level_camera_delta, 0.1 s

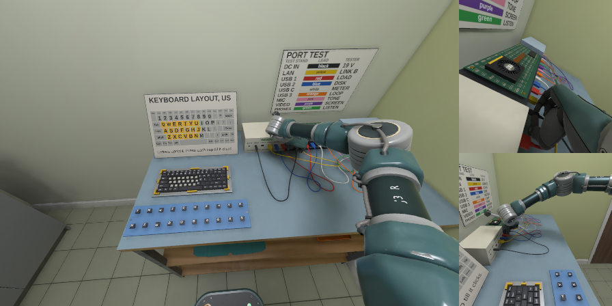R 322 530 551, 17 97 17, 99 -17 0, 0, tips 18 35 106, 19 55 108, 7 45 63, -10 43 55, -22 42 51. Base. Head -4 45. Camera 571, 0 71 70, 100 0 0

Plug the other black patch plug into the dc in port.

R499500504500500500500t501508496i502492495m500500500r500500500l501499501 B500500500
